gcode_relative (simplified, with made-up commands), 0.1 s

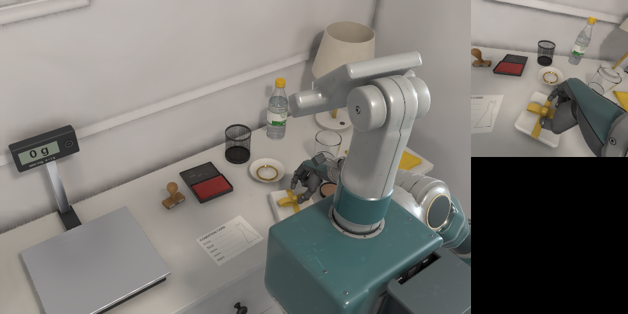R 414 -250 76, 15 42 -89, 94 -34 0, 24, tips 15 19 124, 15 74 126, 6 44 74, -10 40 66, -21 39 60. Camera -224 409 965, 62 -44 -65, -56 -83 2

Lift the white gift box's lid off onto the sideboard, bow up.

G91 G1 X0.4 Y1.5 Z-4.6 A0.0 B0.0 C0.0 S24.3
